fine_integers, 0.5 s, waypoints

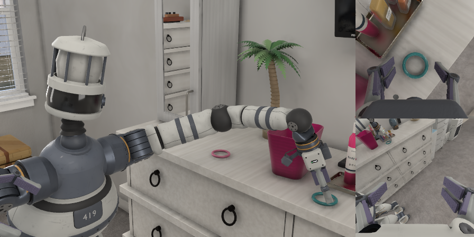R 326 -248 202, 46 68 -57, 74 -65 -18, 120. L 522 524 37, 28 30 -91, 60 -80 -7, 93. Camera 941 -457 564, -69 65 -30, 69 73 -1
32596,-24777,20163,-22353,-8857,-10352,11997,52170,52401,3689,-27508,-8922,-5481,9300

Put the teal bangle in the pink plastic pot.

32594,-24754,20168,-22349,-8857,-10347,12000,52464,52630,1779,-27579,-8802,-5559,9297
